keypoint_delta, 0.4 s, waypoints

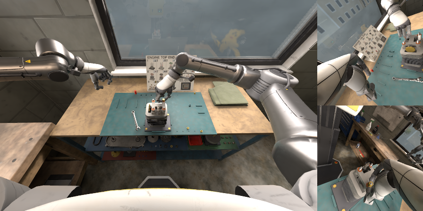R 29 461 423, -3 100 0, -86 -3 -52, 8, tips 17 34 122, 18 68 123, 7 47 76, -11 43 68. L -287 372 447, 0 100 0, -58 0 -81, 13, tips 16 -30 123, 18 -72 124, 7 -47 80, -11 -44 71. Base. Head 0 50. Camera 668, 0 77 64, 100 0 0

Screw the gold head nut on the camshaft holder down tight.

R499498502500501501498500488t500500500i500500500m500500503r500500503 L500500500502500503497500496t500500500i500500500m500500500r500500500 B500500500
